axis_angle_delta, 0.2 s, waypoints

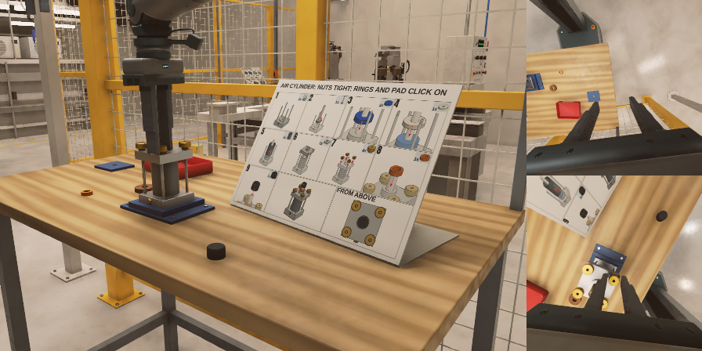R 453 -258 985, 0 0 -100, -97 -25 0, 31. L 560 382 1296, 0 0 -100, -1 100 0, 70. Base. Camera -100 -953 1140, 76 60 -24, 62 -78 -1

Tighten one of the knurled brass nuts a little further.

right position: 0.1 0.0 1.3; rotation: -0.01 0.04 1.00 1.8; gripper: 3.8
left position: 0.0 0.0 0.0
base: 0.0 0.0 0.0
